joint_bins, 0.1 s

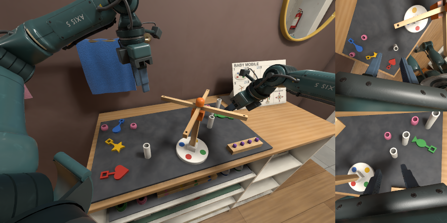R joints 104 12 -109 62 -60 53 -17, 620 22 1017, 24 45 -86, 87 -50 -2, 46. L joints 125 62 -94 105 -68 107 17, 403 293 1159, 7 -4 -100, -49 -87 0, 44. Torso joints 382. Base. Head 28 36. Camera 107 41 1326, 72 38 -58, 47 -88 0

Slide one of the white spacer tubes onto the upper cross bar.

117 123 130 118 127 120 121 107 128 128 128 128 128 128 128 102 128 128 128 128 128 128
